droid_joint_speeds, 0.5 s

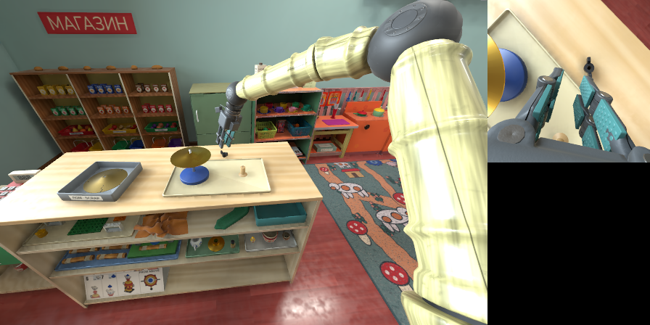R joints 130 13 41 82 -33 -49 6, 877 27 114, 16 28 -95, 52 -84 -16, 27. Torso joints 395. Base. Camera 138 -7 502, 82 -6 -57, -8 -100 0

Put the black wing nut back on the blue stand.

[-0.31, -0.34, -0.04, -0.69, -0.10, -0.69, -0.50, 0.76, -0.001, 0.000, 0.000, -0.002]
